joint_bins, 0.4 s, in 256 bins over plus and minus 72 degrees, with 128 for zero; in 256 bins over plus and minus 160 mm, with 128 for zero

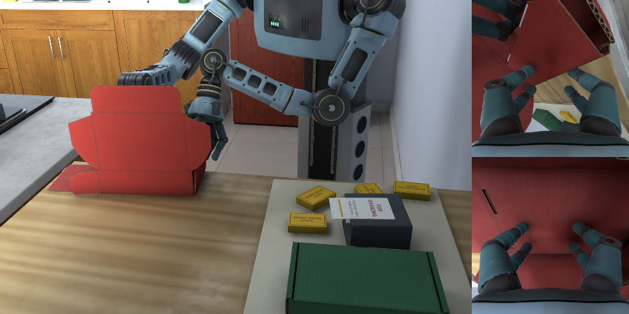R joints 45 11 -40 67 36 -87 -98, 581 -100 21, 15 12 -98, -63 78 0, 64, tips 19 -40 131, 19 40 131, -19 40 131, -19 -40 131. L joints 27 -4 -50 96 -14 -107 36, 482 16 82, 49 24 -84, -87 19 -45, 47, tips 18 31 130, 19 -32 131, -19 -32 131, -19 32 131. Torso joints 758. Base. Camera 1214 876 616, -63 -64 -44, -70 72 -3

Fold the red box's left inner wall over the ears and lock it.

128 128 128 128 128 128 128 142 128 128 128 128 128 128 128 128 128 128 128 128 139 126 123 115 140 126 98 106 128 128 129 128 128 128 128 128 128 128 128 128 128 128 128 128
